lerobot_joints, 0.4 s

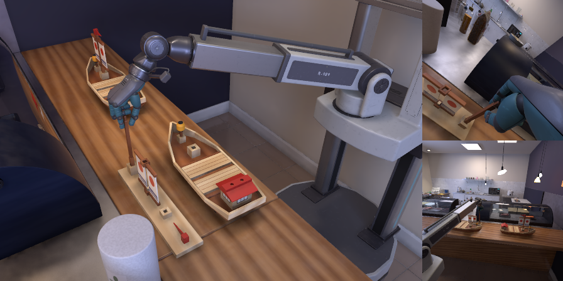R joints 19 104 257 11 -69 -17, 837 -222 199, 1 0 -100, 100 -4 1, 0, tips 15 36 122, 15 65 123, 6 36 87, -8 31 78, -18 32 71. Torso joints 554. Base. Camera 1161 624 787, -47 -65 -60, -81 59 0
{"j1.pos": 19.1, "j2.pos": 104.5, "j3.pos": 256.8, "j4.pos": 10.9, "j5.pos": -68.7, "j6.pos": -17.1, "grip.pos": 0, "thumb_x.pos": 14.6, "thumb_y.pos": 36.1, "thumb_z.pos": 121.9, "index_x.pos": 15.4, "index_y.pos": 64.7, "index_z.pos": 122.6, "middle_x.pos": 6.2, "middle_y.pos": 36.2, "middle_z.pos": 86.8, "ring_x.pos": -8.5, "ring_y.pos": 31.2, "ring_z.pos": 78.3, "little_x.pos": -18.5, "little_y.pos": 32.1, "little_z.pos": 70.6, "t1.pos": 554.2, "forward.pos": 0.0, "left.pos": 0.0, "turn_left.pos": 0.0}

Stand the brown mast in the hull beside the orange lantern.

{"j1.pos": 19.1, "j2.pos": 103.8, "j3.pos": 254.8, "j4.pos": 11.0, "j5.pos": -67.9, "j6.pos": -17.3, "grip.pos": 0, "thumb_x.pos": 15.2, "thumb_y.pos": 41.2, "thumb_z.pos": 122.0, "index_x.pos": 15.8, "index_y.pos": 62.8, "index_z.pos": 122.2, "middle_x.pos": 6.2, "middle_y.pos": 36.7, "middle_z.pos": 87.3, "ring_x.pos": -8.5, "ring_y.pos": 31.1, "ring_z.pos": 77.7, "little_x.pos": -18.3, "little_y.pos": 32.3, "little_z.pos": 71.1, "t1.pos": 554.2, "forward.pos": 0.0, "left.pos": 0.0, "turn_left.pos": 0.0}
